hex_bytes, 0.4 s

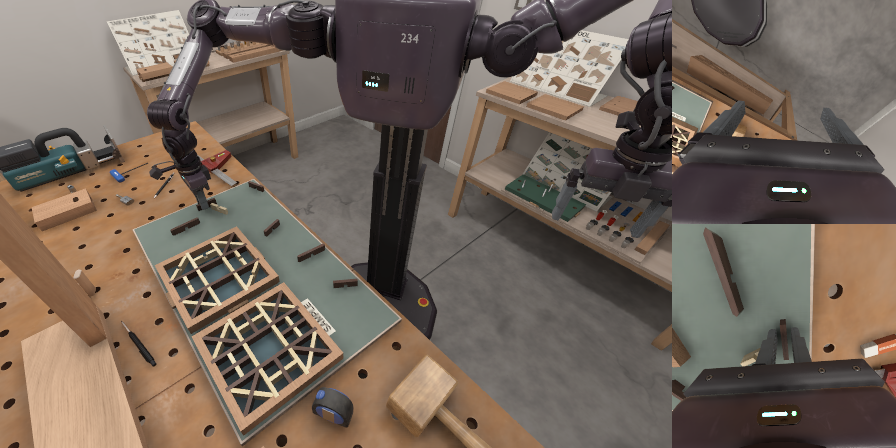R -424 668 823, 0 100 0, -61 0 79, 20. L 441 411 442, 0 100 0, 92 0 -38, 110. Base. Camera 702, -1 68 73, 100 2 0

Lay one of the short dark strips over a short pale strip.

800800800800800800FFF800800800800800800000800800800
